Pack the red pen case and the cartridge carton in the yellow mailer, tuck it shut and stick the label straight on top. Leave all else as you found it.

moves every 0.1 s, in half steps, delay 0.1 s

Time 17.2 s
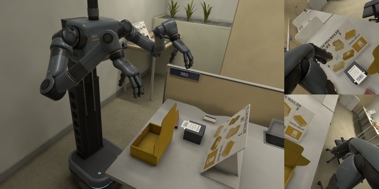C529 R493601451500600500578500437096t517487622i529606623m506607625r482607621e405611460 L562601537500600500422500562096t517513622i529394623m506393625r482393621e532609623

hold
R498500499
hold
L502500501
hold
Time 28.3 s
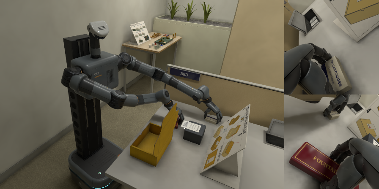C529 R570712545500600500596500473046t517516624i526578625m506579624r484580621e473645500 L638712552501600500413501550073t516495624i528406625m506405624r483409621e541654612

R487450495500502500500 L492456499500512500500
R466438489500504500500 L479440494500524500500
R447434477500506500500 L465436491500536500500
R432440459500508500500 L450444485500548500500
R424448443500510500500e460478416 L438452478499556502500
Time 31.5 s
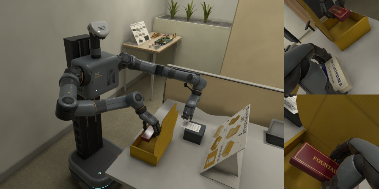C529 R522687482500600500588500452046t517516624i526578625m506579624r484580621e420630449 L585685527500600500548500588073t517495624i528406625m506405624r484410621e543647614

R506518496
R511530494
R512542492
R509550493
R506554496
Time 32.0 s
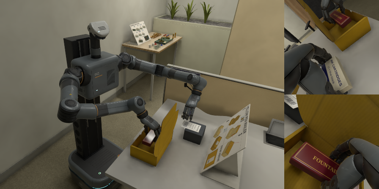C529 R524696480499600500588501453046t517516624i526578625m506579624r484580621e422635450 L585685527500600500548500588073t517495624i528406625m506405624r484410621e543647614

R503552499
R500548500
R498542499e501514503
R500532500
R500524500
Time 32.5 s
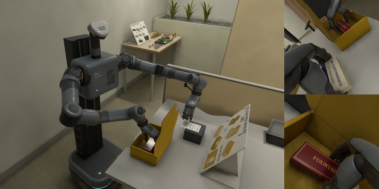C529 R525709480499600500588500453046t517516624i526578625m506579624r484580621e423640451 L585685527500600500548500588073t517495624i528406625m506405624r484410621e543647614

R497518501
R499510502501500498500
R500504500t501515498i499491499m500496499r500498500
R500502500t501500500i500499500m500499500r500499500
Rt500499500i500501500m500501500r500501500
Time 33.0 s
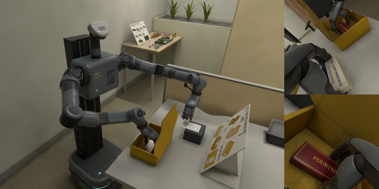C529 R525712480500600500588500453048t518514624i526578625m506579624r484580621e423642451 L585685527500600500548500588073t517495624i528406625m506405624r484410621e543647614

Rt500499500i500502500m500502500r500502500
Rt500499500i500502500m500503500r500503500
Rt500498500i500503500m500503500r500503500 Lt502472498
Rt500491500i501508500m500508500r499508500
Rt499492500
Rm500504500r500504500
Rt500499500
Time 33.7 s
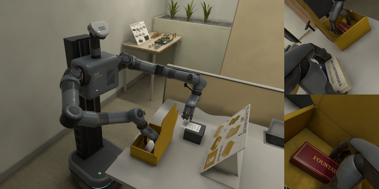C529 R524712480500600500588500453067t517504624i527588625m506588624r484589621e423642451 L585685527500600500548500588073t515495624i528406625m506405624r484410621e543647614

hold
hold
R500490500 L490498505
R500480500 L474496511
R498460499 L452492520
R498444499 L430486525
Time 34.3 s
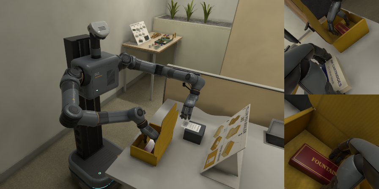C529 R525706480500600500588500453067t517505624i527588625m506588624r484589621e423640451 L578684530500600500548500588073t515495624i528406625m506405624r484410621e542648620

R494430500501502498500 L412482522t504472498e485488567
R487424495504504495500t500502500i500497500m500497500r500497500 L402482516e483488560
R468428483510506491500t500508500i499492500m500492500r501492500 L398482497e487494538
R449440470518508488500t500511500i499488500m500488500r501488500 L400484476e495498513
R435456451524512481500t500511500i499489500m500488500r501488500 L409486452
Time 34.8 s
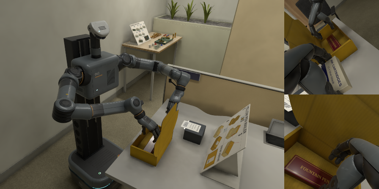C529 R518689477507599507586498449052t517512624i527580625m506581624r484581621e411631448 L554679531501600500547500588073t516495624i528406625m506405624r484410621e538646633

R428468436528516477500t500509500i500495500m500495500r500495500 L418490434
R434480421529516475500t500502500i500497500m500497500r500496500 L428496419
R447486411528514477500t500503500i500498500m500498500e399456523 L438500412
R463488400530516477500t500502499i500497499 L445508408
R480488396531516475500t500511498i499493499m500496500 L451514406
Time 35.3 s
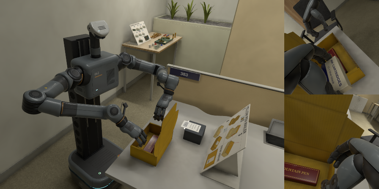C529 R503682456532590530576495436037t517520624i526573625m506573624r485573621e381621451 L535679509500600500548500588073t516495624i528406625m506405624r484410621e542650616

R496492393529516475500t499501500i500501500m500500501 L453520405
R507490393526516476500m500501500 L455524405
R517488406526514478500i500503501 L462524421
R524486415523514479500t500498500i500501500 L468522438
R528484423522514483500 L475520454498500499500
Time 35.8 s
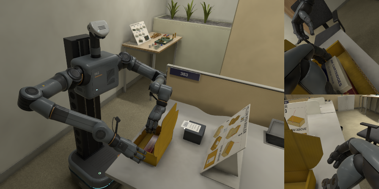C529 R506679430555571545566497425036t516521624i526573625m506573624r485573621e382620451 L524685487500600501548500588073t516495624i528406625m506405624r484410621e540654594

R531482426519512484500 L483514468
R529480441517510485500 L492508482
R519486462513508490500 L498504493
R510492480506504496500 L499500497t505472498i498520500
hold
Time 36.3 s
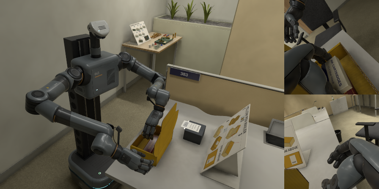C529 R513674417566558549560500420036t517521623i526573624m506573624r485573621e388623449 L521687482500600500548500588073t516495624i528406625m506405624r484410621e538655590

hold
hold
hold
L503506499
L508512497t502472498
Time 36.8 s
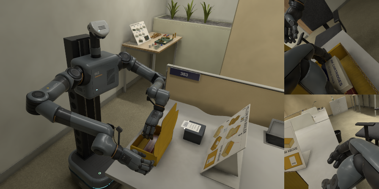C529 R513674417566558549560500420036t517521623i526573624m506573624r485573621e389623449 L521687481500600500548500588073t518495624i528406625m506405624r484410621e538655590

L513524494
L516536491
L514546492500498500500
L511550494
L505546498
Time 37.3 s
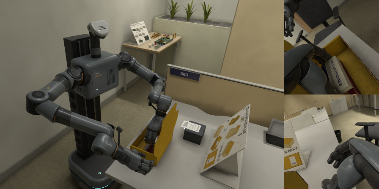C529 R513674417566558549560500420036t517521623i526573624m506573624r485573621e389623449 L525698479500600500547500588073t516495624i528406625m506405624r484410621e537659588

L500540500
L500532500
L500524500
L500514500
L499510502t502479499i499515501m500505500
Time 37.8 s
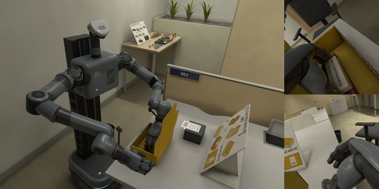C529 R513674417566558549560500420036t517521623i526573624m506573624r485573621e389623449 L525705479500600499547501588073t516496624i528406625m506405624r484410621e535661589

Lt501493500i500505500m500501500
R501502498 Lt500501500i500499500m500499500r500499500
Lt500501500i500499500m500498500r500498500
Lt500501500i500498500r500497500
Lt500501500i500498500m500497500r500497500
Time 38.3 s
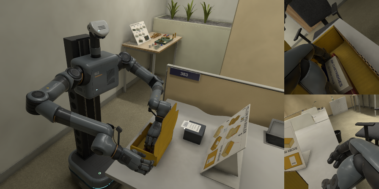C529 R513674417566558549560500420036t517521623i526573624m506573624r485573621e389623449 L525705479500600499547500588078t516498624i528404625m506403623r483408621e535662589

Lt500507500i500495500m500494501r499493500
Lt501512499i501494500m500490501r499491500
Lt501512498m500489501r499492500
Lt501504499i500499500m500489500
Li500501500m500492500
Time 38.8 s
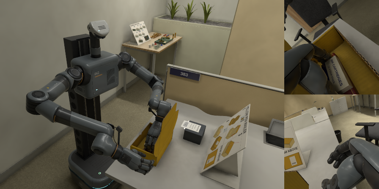C529 R513674417566558549560500420036t517521623i526573624m506573624r485573621e389623449 L525705479500600498547501588096t517510622i529397624m506394624r482398621e535662589

hold
Lt500499501
Lm500499500
Lm500501500
Lm500502501
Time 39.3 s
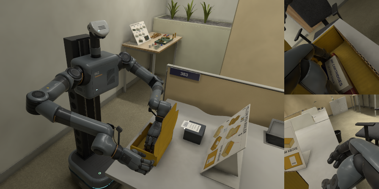C529 R513674417566558549560500420036t517521623i526573624m506573624r485573621e389623449 L525705479500600498547501588096t517509623i529398624m506391624r482398621e535662589

Lm500503501
R500498500t500502500i500498500m500498500r500498500 Lm500503501
R502490505497500501500t501506499m500499500 L500498500m500504501
R506478511492498503500t500502500i500499500m500498500 L499486502m500505501
R512456524484494507500t500506500i500497500 L501464503m500505501
R518436537477492510500t501512498i499493499m500496499 L503442508500498500500t500496500i500504500r500503500
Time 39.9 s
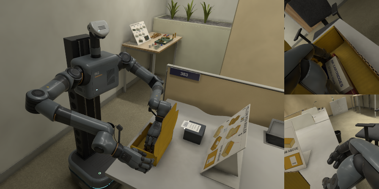C529 R514669419563562546561497421030t517525623i526571624m506571624r485571621e388619449 L525702479500600500547500588095t517509623i529398624m506396625r482398621e536660589

R523420547471490514500t500498500i500500501m500500501 L506430524498490506500t500490500i499509500m500506499r501508500e522478528
R526414555468490516500i500503501m500501501 L511430543496482511500t500487500i499512500m500510499r501512500
R529412563466490517500 L520438565494474517500t500489500i499512500m500511500r501512500
R532416566466490517500m500501500 L525446585491466522500t500488500i499512500m500513500r501512500
R535424571466488517500 L530454595490460526500t499486500i499512500m500512500r501512500
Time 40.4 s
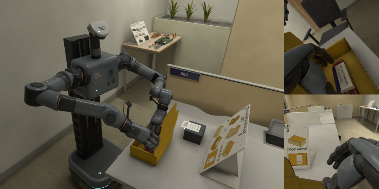C529 R520650431550580532569485429031t517524623i526571625m506571625r485571621e391611450 L528686490491599494532508594067t517494624i527413625m506407625r484412621e540658606

R536430578466488517500 L535456599489458528500t499487500i499512500m500512500r501512500
R541440582468488517500 L537456600491456529500t500497500i500505500m500512500r500505500
R547452584468488517500 L537454598491454529500t500498500i500504500m500505500r500505500
R552468588466488515500e582476504 L541452593488454530500t500498500m500505500
R555482590466490515500e586474510 L545450590488454530500t500497500m500503500
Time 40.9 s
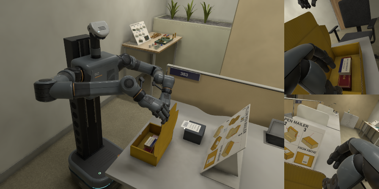C529 R531634452534594509579477443032t517523623i526571625m506571625r485571621e408605450 L537673516473593476488521597041t517482624i526426625m506424624r485425621e532654641

R553498580471490514500 L548448587488454530500t501495499i500504499
R546510565476492512500 L553446580488454530500t500499500i500501500r500501500e444480579
R531514542482494508500 L562452561488454530500e451500554
R517512524490496505500 L568466539488452530500e468506528
R507508509 L570490508488452530500i500499500e488508508
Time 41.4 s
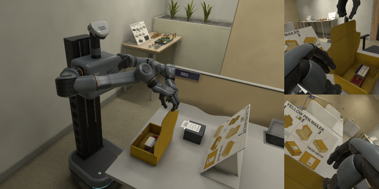C529 R542635469523597489585474454032t517523623i526571625m506571625r485571621e425602453 L551658536464580451443522579036t517480624i526428625m506427624r485427621e519650659

L566516478488452530500e504518489
R500500500500500500500 L555542453488452530500e514542465
L542560437487452527500e508576447
L528562434488456525500
L517556440489462522500
